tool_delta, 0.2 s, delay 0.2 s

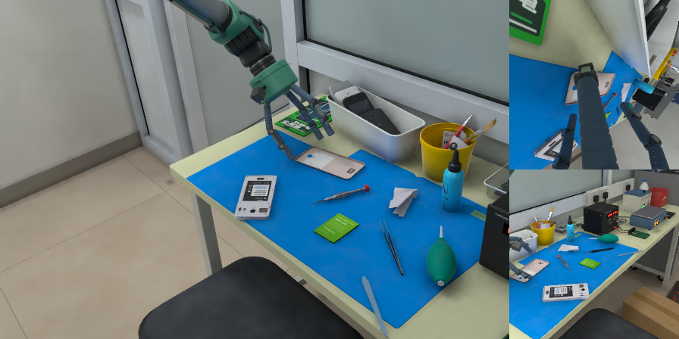R 65 663 1100, 48 77 -43, 86 -32 39, 109. Camera 710, -6 55 83, 99 11 0

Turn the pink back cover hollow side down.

R509496512
